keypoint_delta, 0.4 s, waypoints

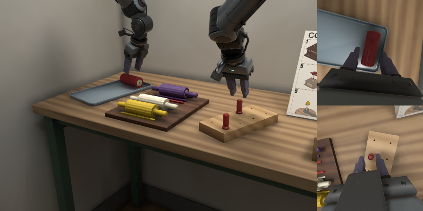R 245 353 1044, 25 90 35, 82 0 -58, 31. L -127 372 1456, -27 92 28, 69 -2 72, 54. Base. Camera 459, -1 35 94, 100 3 0

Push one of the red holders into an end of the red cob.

R504540506501499499501500499 L496545510500500500496496504 B500500500
